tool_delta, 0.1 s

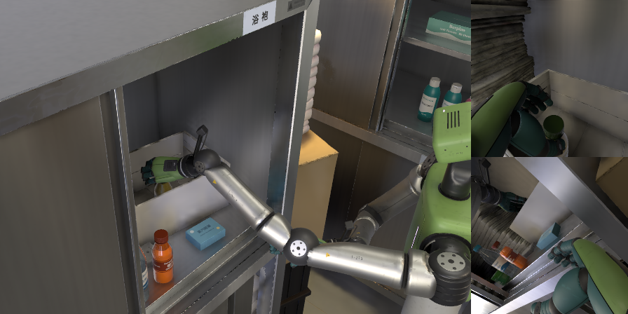R 177 1086 1057, -80 3 -60, -60 0 80, 77, tips 15 1 124, 21 93 125, 4 93 125, -13 93 122, -28 95 107. L -190 933 1232, -20 80 57, 98 20 7, 57, tips 15 -10 124, 21 -83 125, 4 -83 125, -13 -84 121, -28 -86 109. Camera 2151, 2 58 82, 100 -3 0

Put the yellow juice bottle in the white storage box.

R500500500t501500500i500500500m500500500r500500500l499500500 L505500470498491507506t500504500i500496500m500496500r500496500l500496500
